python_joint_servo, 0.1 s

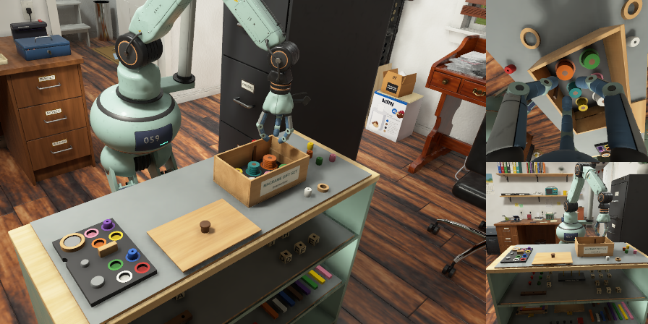R joints -26 28 99 -5 46 80, 444 226 934, 1 0 -100, 64 -77 0, 33, tips 0 -24 146, 20 12 146, -22 13 146. Torso joints 267. Base. Camera 1259 -538 1506, -67 53 -52, 59 81 6
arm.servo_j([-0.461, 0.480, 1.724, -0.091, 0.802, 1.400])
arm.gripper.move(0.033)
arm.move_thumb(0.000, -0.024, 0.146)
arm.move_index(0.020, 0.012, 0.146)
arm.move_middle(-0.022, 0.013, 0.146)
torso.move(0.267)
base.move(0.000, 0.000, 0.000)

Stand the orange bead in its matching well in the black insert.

arm.servo_j([-0.548, 0.533, 1.614, -0.100, 0.866, 1.418])
arm.gripper.move(0.024)
arm.move_thumb(0.000, -0.019, 0.145)
arm.move_index(0.014, 0.008, 0.144)
arm.move_middle(-0.016, 0.010, 0.144)
